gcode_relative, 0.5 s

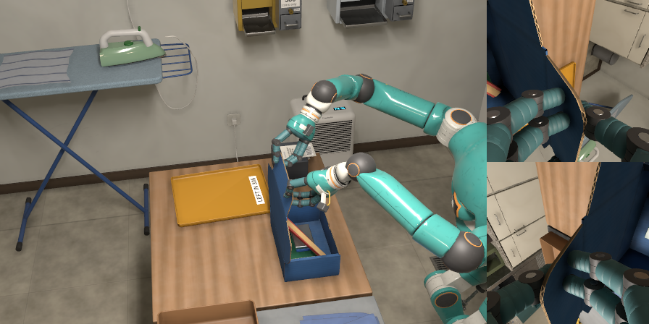R 684 -100 1080, 62 42 -66, -73 0 -69, 3, tips 0 -15 143, 12 8 146, -12 2 144. L 683 66 1090, 64 -42 -65, 72 1 70, 2, tips 0 11 145, 12 -10 147, -12 -5 145. Base. Camera 931 1322 2197, -8 -79 -61, -99 13 -4

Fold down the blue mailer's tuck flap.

T1 G91 G1 X-25.9 Y0.4 Z-30.6 A0.1 B-11.0 C-0.3 S0.0
T1 M100 (thumb) 0.0 -3.8 1.6
T1 M100 (index) 0.0 3.9 1.1
T1 M100 (middle) 0.0 1.4 0.6
T2 G91 G1 X-24.5 Y-0.7 Z-30.1 A0.2 B-10.9 C-0.1 S0.0
T2 M100 (thumb) 0.0 8.9 4.5
T2 M100 (index) 0.0 -6.0 1.9
T2 M100 (middle) 0.0 -2.4 1.8
